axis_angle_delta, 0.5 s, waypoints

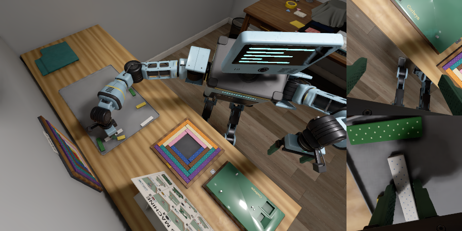R 475 -617 21, 0 1 -100, -58 -81 -1, 28. L 478 182 295, 0 0 -100, 0 -100 0, 110. Base. Camera 825 -191 948, -52 -12 -85, -26 96 3

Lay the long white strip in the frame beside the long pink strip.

right position: 0.0 0.0 0.8; rotation: 0.54 0.12 0.83 0.1; gripper: 1.3
left position: 0.0 0.0 0.0
base: 0.0 0.0 0.0
